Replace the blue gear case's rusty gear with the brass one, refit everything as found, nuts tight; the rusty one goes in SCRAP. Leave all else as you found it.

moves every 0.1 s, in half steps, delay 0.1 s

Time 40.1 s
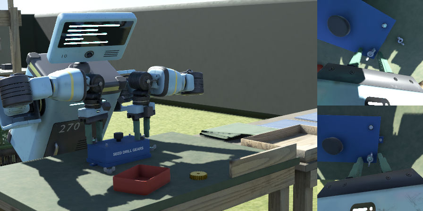C509 R438609714500600501445501417044e385553656 L481609725500600500561500579044e532564783

R462500515 L539500483
R450500498 L549500499
R454498476 L547500523
R467498457 L535500542
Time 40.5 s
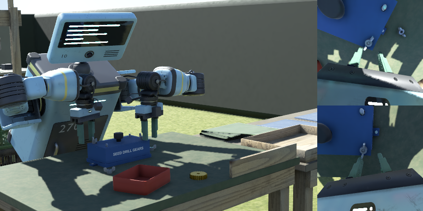C509 R428609713501600501445501417044e377553655 L490609725500600500561500579044e535566788

R490500451e451508492 L511500550e518496544
R517502455e481504498 L484500546e509492527
R537500465 L466500539e502492510
R546500473 L457500528
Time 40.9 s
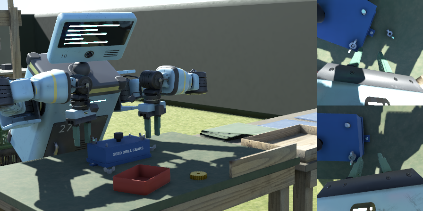C509 R431609704500600501445501417044e371555653 L489609735500600500561500579044e537565795

R547500490 L455500511
R545500513 L454500489
R532500531 L467500471
R513500542 L484500459
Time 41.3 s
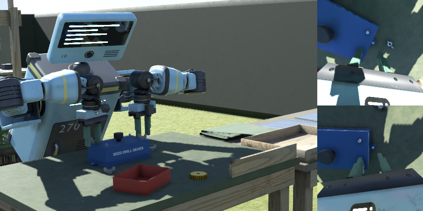C509 R440609706500600500445500416043e380555655 L480609733500600500561500579043e535564788

R490498544 L506500456
R470498539 L528500460
R457500524 L541500475
R453500501 L547500494
